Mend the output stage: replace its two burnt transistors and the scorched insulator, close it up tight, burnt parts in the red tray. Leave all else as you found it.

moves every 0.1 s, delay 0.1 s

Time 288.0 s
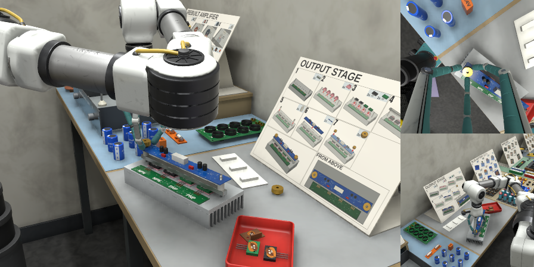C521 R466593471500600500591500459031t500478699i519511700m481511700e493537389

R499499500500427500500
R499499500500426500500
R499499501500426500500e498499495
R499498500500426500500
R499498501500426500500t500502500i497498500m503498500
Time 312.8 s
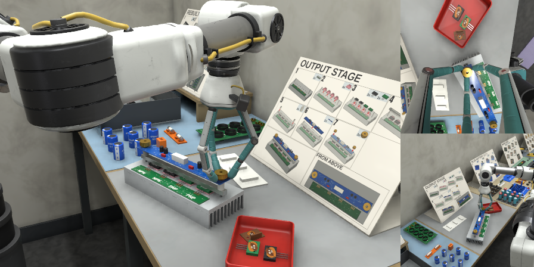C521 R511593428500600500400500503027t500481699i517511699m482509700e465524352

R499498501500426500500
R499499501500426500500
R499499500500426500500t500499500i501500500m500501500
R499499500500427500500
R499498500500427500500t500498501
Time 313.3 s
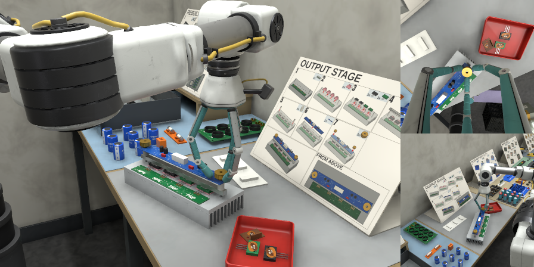C521 R511593428500600500454500411029t500480699i518511699m481510700e466524352

R499498501500426500500i501500501e500502499
R498499501500426500500
R498499501500426500500i501500500
R498499500500426500500
R499498500500426500500
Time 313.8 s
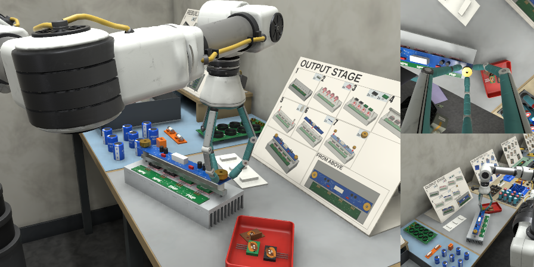C521 R511593428500600500569500427031t500478700i519511699m481511700e466525352

R499498500500426500500
R499498501500427500500
R499499501500427500500t500503500i498499500m503499500
R499499501500426500500t500505500i496498500m505498500
R498499500500430500500t500505500m505497500
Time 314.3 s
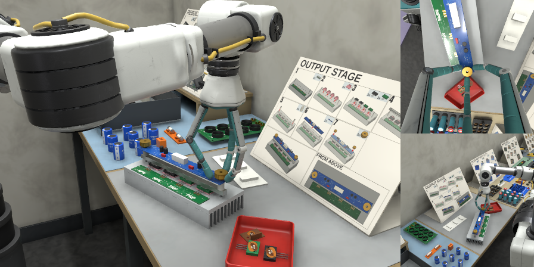C521 R511593429500600500595500530026t500481700i517510699m484510700e466525352

R498498500500451500500t500506500i496497500m504497500
R498498500500475500500t500503499i498498499m504498499
Rt500507497i492494497m511496496
Rt500511495i486491494m517493493
Rt500512496i484490494m518493493
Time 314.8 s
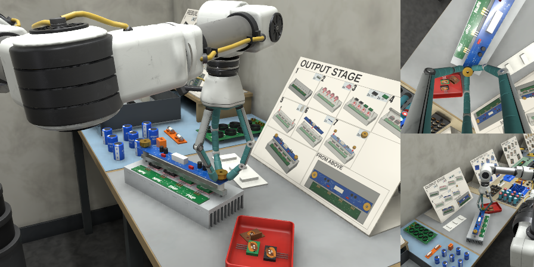C521 R511593428500600500574500567021t500484699i516509699m485508699e465524352

R499498501500504500500t500507498i489494496m513496496
R499498501500525500500
R499498501500549500500
R499498501500566500500i488496496e501504499
R499498501500572500500
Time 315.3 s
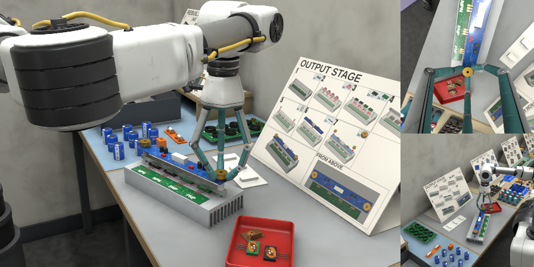C521 R511593428500600500593500537021t500484699i517508699m486509699e466524352

R499498501500573500500
R499498501500574500500t500509497i485497495m512493495
R499498501500574499500t500510497i483496495m514493495
R500498501500574499500t500511496i482495494m516492494
R500498500500574499500
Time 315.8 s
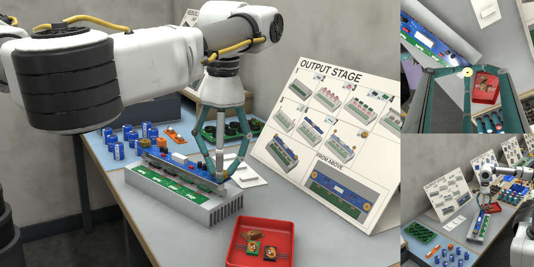C521 R510593429500600500566500425021t500484699i516509699m486508699e466525352

R500498500500574500500
R500498500500574500500t500511497
R500498499500574500500
R500498499500574500500
R499498499499574500500
